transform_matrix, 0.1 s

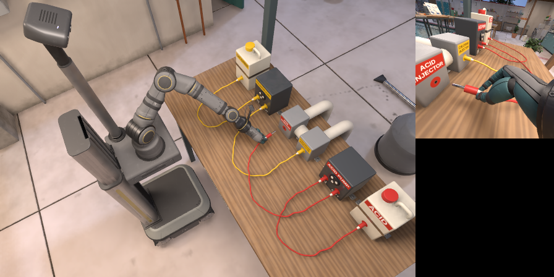R 549 -256 928, 59 -4 -81, -6 -100 0, 0, tips 12 30 105, 14 47 106, 6 37 55. Base. Camera 98 -773 2106, 16 48 -86, 88 -47 -10
matrix: 0.808 -0.062 0.586 0.549 -0.051 -0.998 -0.036 -0.256 0.587 0.000 -0.810 0.928; gripper: 0.000; thumb: 0.012 0.030 0.105; index: 0.014 0.047 0.106; middle: 0.006 0.037 0.055
base: 0.000 0.000 0.000

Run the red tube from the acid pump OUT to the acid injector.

matrix: 0.803 -0.114 0.584 0.583 -0.092 -0.994 -0.067 -0.261 0.588 0.000 -0.809 0.914; thumb: 0.014 0.043 0.100; index: 0.015 0.036 0.102; middle: 0.006 0.038 0.053
